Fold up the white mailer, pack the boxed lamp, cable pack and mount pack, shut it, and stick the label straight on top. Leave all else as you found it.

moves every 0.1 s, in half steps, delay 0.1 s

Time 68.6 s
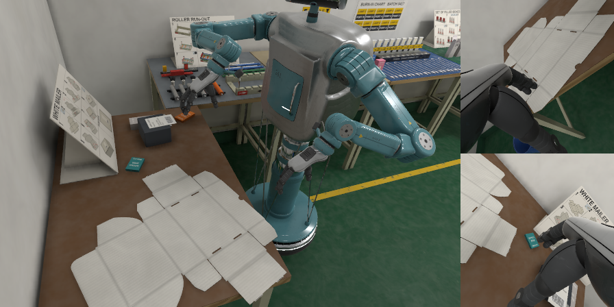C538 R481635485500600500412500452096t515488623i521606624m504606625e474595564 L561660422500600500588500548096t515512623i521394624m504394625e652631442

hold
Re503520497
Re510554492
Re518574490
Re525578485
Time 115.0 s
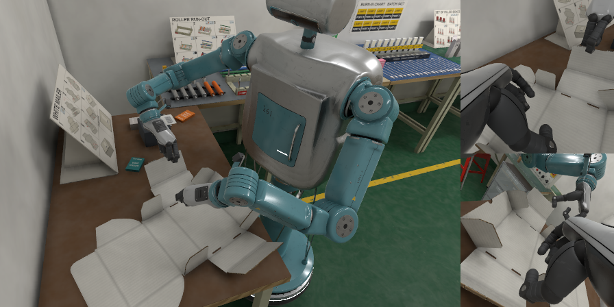C538 R463657434509599489561485422017t517525606i517569608m506543575e454625527 L492654392504583556599489510033t515486609i515420610m506456574e576645375

R570508415508518507500 L561494439539460486500
R567514418506518505500 L561496439539460486500
R563524425506518505500 L557496441537462485500
R558540434509518505500 L543498448530468487500
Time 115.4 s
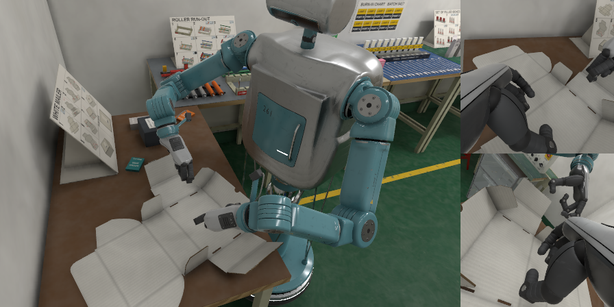C538 R477659417504600494550493414017t517525606i517569608m506543575e455629510 L504652380492564576591473533033t515486609i515420610m506456574e589648374

R557558441509518505500 L524500457522476490500
R553572448506516505500 L501502466519480493500
R547578456503510503500 L483504471521480492500
R536584471502506501500 L460508476525474490500
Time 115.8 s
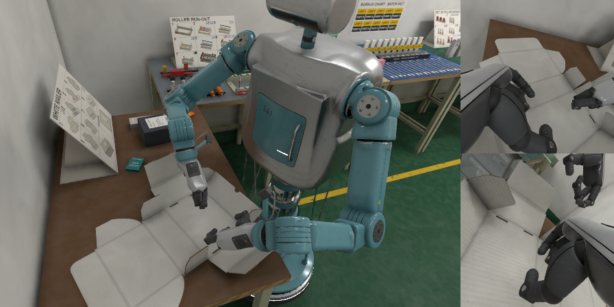C538 R488672405500600500540500408017t517525606i517569608m506543575e461635496 L507651372481551584581460542033t515486609i515420610m506456574e594648374

R522592487 L440512477530468487500
R511576499499500502500 L431516479534462485500
R504538501 L428518482536460486500
L437524484532464488500
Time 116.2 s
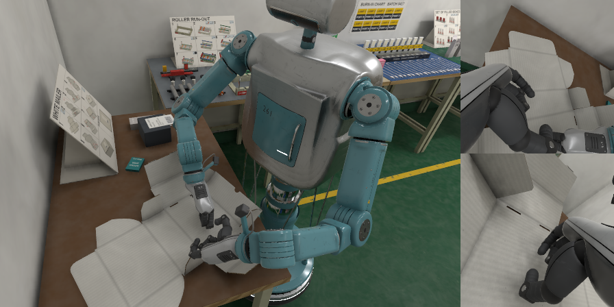C538 R493687402500600500539500408017t517525606i517569608m506543575e468642493 L494653367465533587565442549033t515486609i515420610m506456574e586648375

L447530488525472490500
L464546492517482493500
L480566496
L494562498
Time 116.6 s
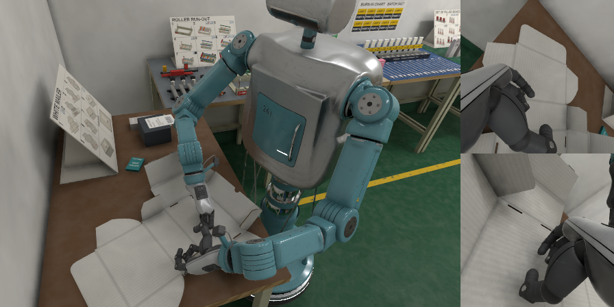C538 R493688402500600500539500408017t517525606i517569608m506543575e468642493 L484661364452521585553430548033t515486609i515420610m506456574e579648378

L500532500
L500508500
hold
hold
R500510500 L500516500
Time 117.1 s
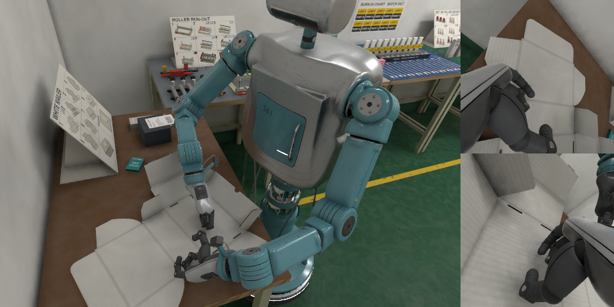C538 R493688402500600500539500408017t517525606i517569608m506543575e468642493 L484667364451522585553430548033t515486609i515420610m506456574e578649380

R500520500 L498534499
R500526500 L498542499
R500522500 L500538500
R502514501 L509524508
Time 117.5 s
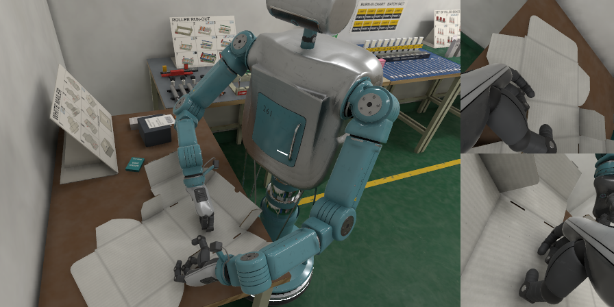C538 R493691402500600500539500408017t517525606i517569608m506543575e469643494 L483672364451522585553430548033t515486609i515420610m506456574e578650380

R500512503t500500501 L517510515
L515500513
Rt500499501i500501502 L509498508499500502500
L508488507496500505500
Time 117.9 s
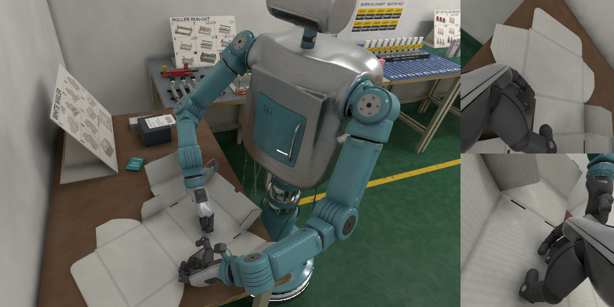C538 R493691401500600499539499408016t517525606i517569607m506543575e470643494 L486675366451522584553430549033t515486609i515420610m506457574e581652383

Rt500499501 L512478511493498508500
Ri499502502 L520470517491498513500
L527466524488498516500
Rt499499502 L532468531487498518500i499503500
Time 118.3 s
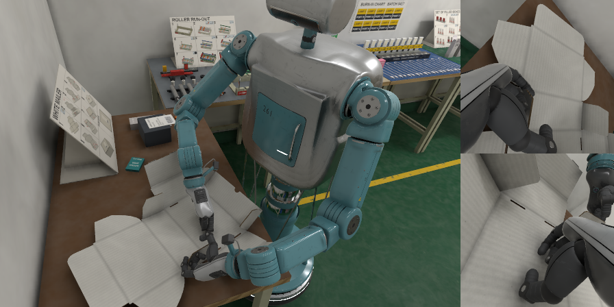C538 R493691401500600499539499408017t517524606i517568607m506543575e470643494 L488672369449523583556436552034t515486609i516418611m506457574e585654385

Ri499503503 L536472534488498516500e547524541
L539480537488498516500
L541488538488498516500i499505499
Ri499504503 L542496540488500516500i499505499
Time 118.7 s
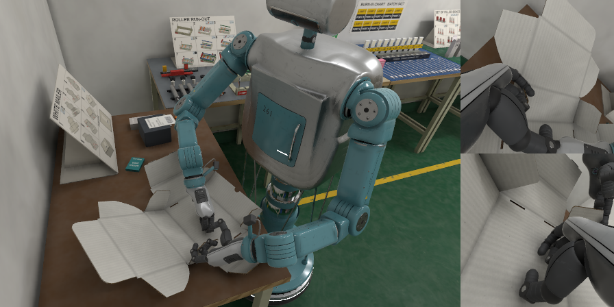C538 R493691401500600499539499408016t517524606i517568607m506543575e469643494 L495665375445524580563450559035t515486609i516417611m506457574e595659393

L542502540491500516500i499505499
L541510538492498515500
L541516538491498513500i498504500
Ri499505503 L539524537490500515500
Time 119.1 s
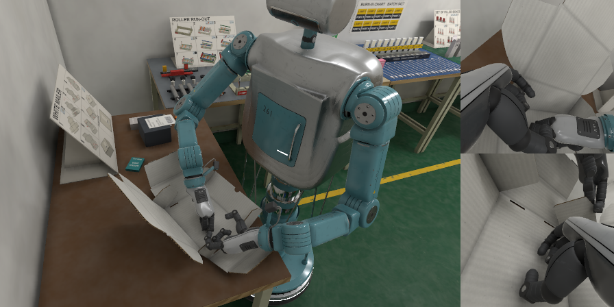C538 R493691401500600499539499408016t517525606i517568607m506543575e469643494 L504665383441524577568463563033t515486609i516421610m506457574e607661403

R497506503 L535528533491500513500i498501500m499500500
R497470503 L523524520496500507500
R499430502 L509516508500500503500i498499500
R498402499497496497500t500500499i500500499 Li498498500m501500500
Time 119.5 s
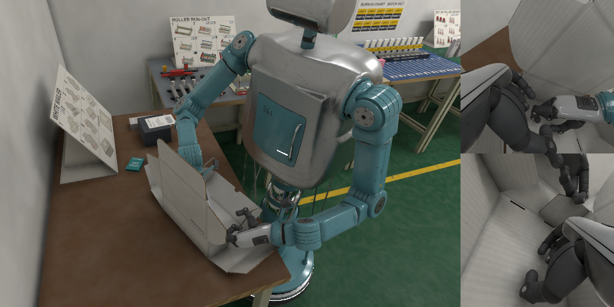C538 R493689402500600500539500408019t517524607i516572610m506543575e469643494 L510668389439524575571475566032t515486609i516423610m506457574e615661412

R500402503492492493500i501497498 Li498497500m501500500
R501414517490488494500 Li498497500
R504432532488488492500 Li498496500
R508452555488486492500i500499499
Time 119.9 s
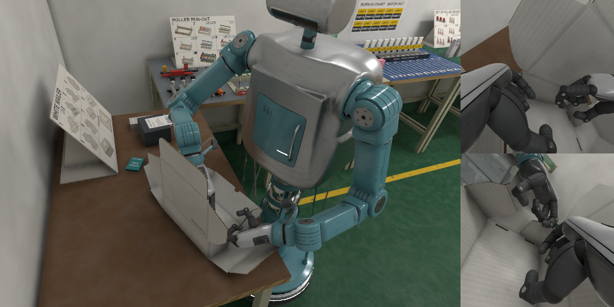C538 R493669403503600495543494410018t517524607i517571608m506543575e463637495 L510668389438523575571476566032t515486609i516423610m506457574e615661412

R512464574487484491500 Li497496500
R513472588485484490500 Li497495500
R515476595484484488500
R516478597486482488500
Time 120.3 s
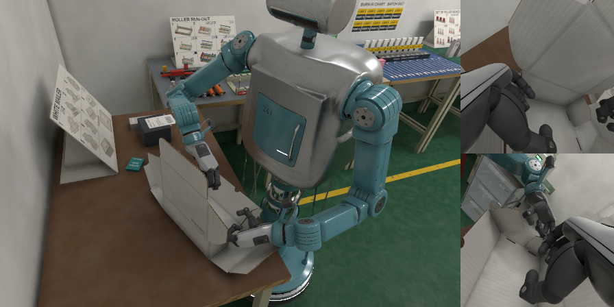C538 R495660417510598485552482416017t516524606i517570607m506543575e460636510 L511668389439523575571476566032t515486609i515422610m506457574e615661412

R516484591486482488500 Li497495500
R516500573487486491500
R516520554490490494500 Li497495500
R521548540494492495500
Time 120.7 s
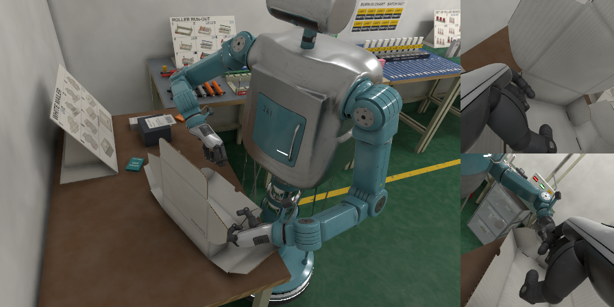C538 R499657436519595476559470425018t516524606i517570607m506543575e460631532 L511668389439523575571476566033t515486609i515421611m506457574e616661412

R523564531498494496500 Li497495500m500500501
R517546520
R506518508 Li497494499
R500504500500500500500
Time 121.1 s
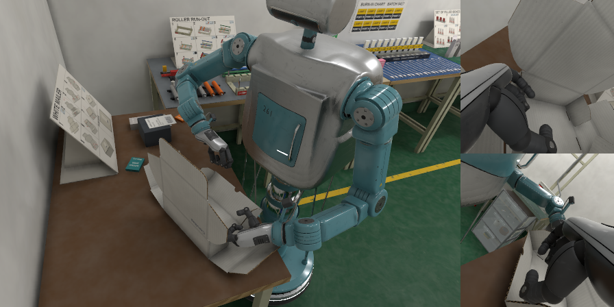C538 R504667443522594474561466429018t516524606i517570607m506543575e464631541 L511668390438523575571476566033t515486609i515420611m506457575e616661412

hold
Lm500499500
R495504496
R489510491 Lm499500499
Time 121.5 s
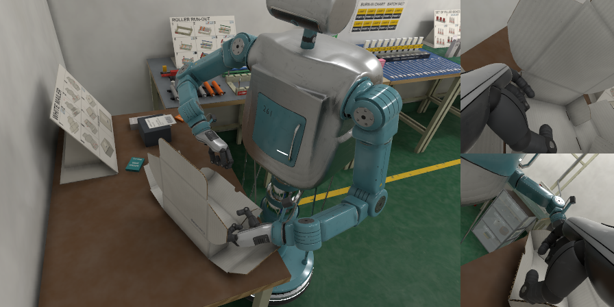C538 R504667443522594474561466429018t516524606i517570607m506543575e465631541 L511668390439523575571476566033t515486609i515420610m506456575e616661412

R485516487
R483520485500498500500
R482512481
R476496476 Li497495500
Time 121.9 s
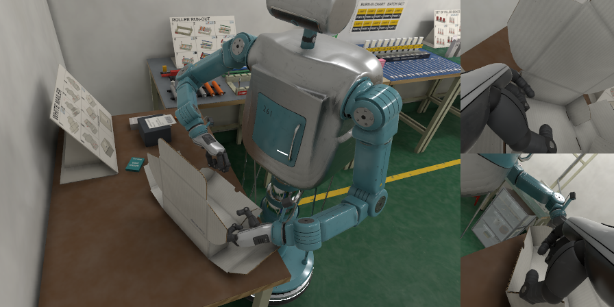C538 R501670441522594474562466429018t516524606i517570607m506543575e465633539 L511668390439524575571476566034t515486609i515419610m505457574e616661412

R468488469
R461490463
R458494460 Lm501500500
R456502459t499500500 Li497496500
